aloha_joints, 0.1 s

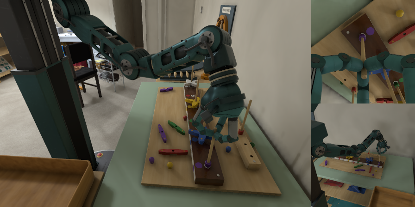R joints 30 58 60 -19 -85 -151, 592 -329 163, -1 4 -100, -45 89 4, 4, tips 0 -9 135, 9 5 136, -9 5 136. Torso joints 620. Base. Camera 476 -694 476, -10 85 -51, 99 11 -1
[0.517, 1.015, 1.047, -0.340, -1.490, -2.630, 0.02, 0.000, -0.009, 0.135, 0.009, 0.005, 0.136, -0.009, 0.005, 0.136, 0.620, 0.000, 0.000, 0.000]

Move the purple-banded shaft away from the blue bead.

[0.517, 1.015, 1.048, -0.340, -1.489, -2.629, 0.06, 0.000, -0.012, 0.135, 0.012, 0.007, 0.136, -0.012, 0.007, 0.137, 0.620, 0.000, 0.000, 0.000]
